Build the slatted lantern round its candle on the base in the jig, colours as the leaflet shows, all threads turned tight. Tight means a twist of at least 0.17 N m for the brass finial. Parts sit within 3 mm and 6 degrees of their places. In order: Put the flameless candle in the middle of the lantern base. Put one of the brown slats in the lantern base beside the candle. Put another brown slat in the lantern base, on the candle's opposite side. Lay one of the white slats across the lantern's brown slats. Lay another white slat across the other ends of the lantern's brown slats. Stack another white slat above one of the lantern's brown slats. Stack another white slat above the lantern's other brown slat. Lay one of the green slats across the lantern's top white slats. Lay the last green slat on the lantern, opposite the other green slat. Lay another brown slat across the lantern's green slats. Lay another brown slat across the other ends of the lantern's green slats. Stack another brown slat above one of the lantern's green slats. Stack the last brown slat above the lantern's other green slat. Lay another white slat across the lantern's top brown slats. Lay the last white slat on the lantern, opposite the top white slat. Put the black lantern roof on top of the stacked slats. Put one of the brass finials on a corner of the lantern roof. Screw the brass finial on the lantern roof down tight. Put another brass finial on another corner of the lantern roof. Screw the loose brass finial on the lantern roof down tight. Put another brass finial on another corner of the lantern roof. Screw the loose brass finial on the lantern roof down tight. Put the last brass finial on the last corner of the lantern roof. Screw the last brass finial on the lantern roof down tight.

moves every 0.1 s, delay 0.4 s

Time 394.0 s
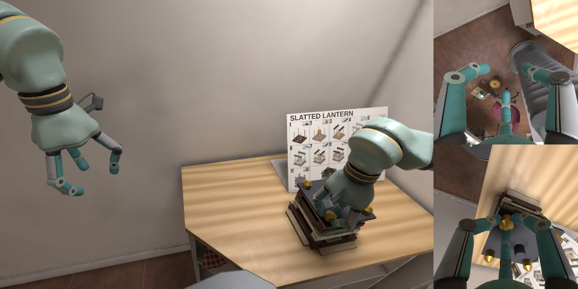C537 R573611324500600500495500600019t500483646i516509646m486508646e633555287 L434570322500600500593500536064t500540647i535480647m465480647e383522274

R500498499500566499500i486492493m512493494
R500498499500565499500t500513494i484491491m514492492
R500498499500565500500t500515493i482490490m516491491e499504502 Le501500501
R500498499500565500500m516490490
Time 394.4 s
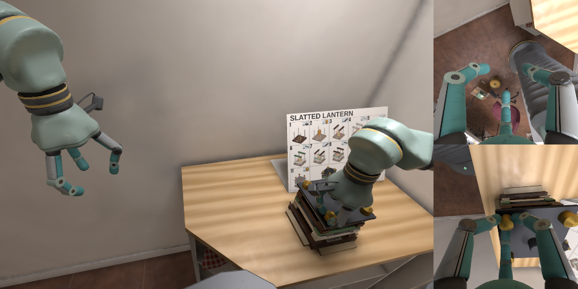C537 R573611324499600500549501587019t500483646i516509646m486508646e633555287 L434570322500600500593500536064t500540647i535480647m465480647e383522274

R500498499501566500500
R501498499500566499500
R501498499500566499500
R500498499500565499500
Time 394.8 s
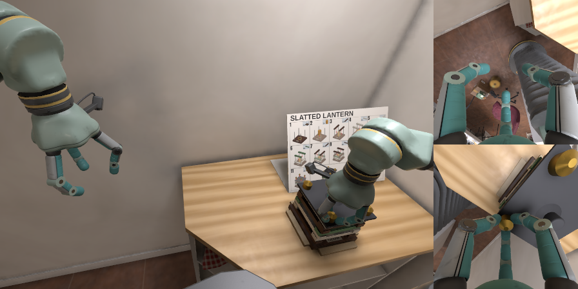C537 R573611324499600499598501522018t500483646i516509646m486508646e633555287 L434570322500600500593500536064t500540647i535480647m465480647e383522274

R500498499500565500500
R500498499500566500500
R500498499500566500500e499503503
R500498499499565500500
